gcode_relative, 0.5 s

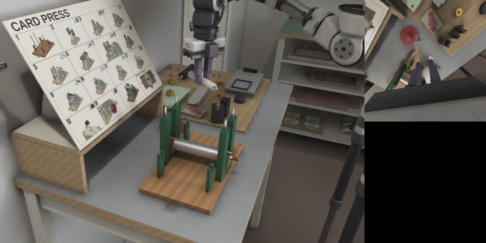R 630 208 182, 0 -1 -100, -58 -81 1, 19. Base. Camera 357 1095 550, 30 -82 -48, -93 -37 4

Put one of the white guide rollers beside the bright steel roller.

G91 G1 X-21.9 Y109.3 Z32.0 A0.4 B0.2 C14.2 S7.8
